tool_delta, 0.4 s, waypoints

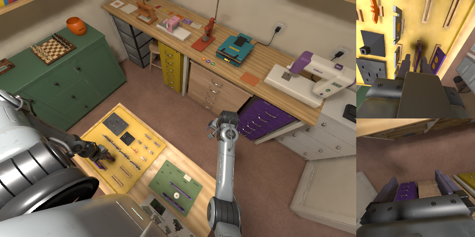R 223 743 237, 0 100 0, -78 0 63, 94. L -487 915 134, 0 100 0, -62 0 -79, 28. Base. Head 39 66. Camera 1054, 0 91 41, 100 0 0

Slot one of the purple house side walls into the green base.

R500500500 L452513524499499501500 B500500500
